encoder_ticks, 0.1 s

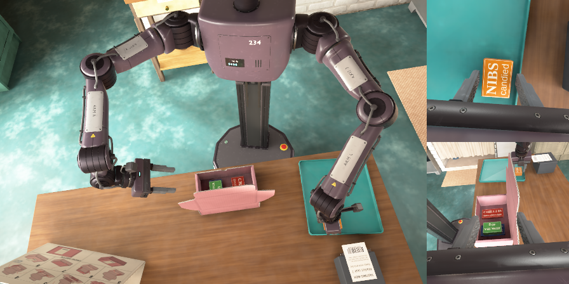R joints 100 46 -107 67 -72 68 13, 540 -192 301, -23 82 -53, 96 27 0, 59. L joints 86 35 -121 67 -67 -1 45, 538 352 30, -4 25 -97, 98 18 0, 58. Torso joints 846. Base. Camera 854 113 1207, -45 -19 -88, -16 98 -12
3184,2576,825,2812,1231,2817,2193,59,3022,2447,668,2806,1281,2032,2558,58,846,0,0,2048

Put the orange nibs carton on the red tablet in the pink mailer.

3184,2575,825,2811,1231,2818,2192,59,3022,2446,667,2804,1280,2033,2557,54,846,0,0,2048
